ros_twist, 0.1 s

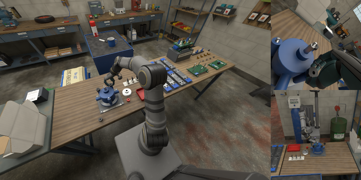R 525 84 134, 0 -2 -100, 38 92 -2, 24, tips 13 20 105, 20 55 105, 5 56 105. Base. Camera 7 124 660, 56 -28 -78, -45 -89 0

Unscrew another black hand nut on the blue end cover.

twist: {linear: {x: 0.005, y: -0.005, z: 0.000}, angular: {x: 0.03, y: 0.01, z: 0.47}}
gripper: {position: 0.025}
thumb: {thumb_x: 0.002, thumb_y: -0.013, thumb_z: -0.003}
index: {index_x: -0.001, index_y: 0.010, index_z: 0.000}
middle: {middle_x: 0.000, middle_y: 0.000, middle_z: 0.000}
cmd_vel: {linear: {x: 0.000, y: 0.000}, angular: {z: 0.00}}
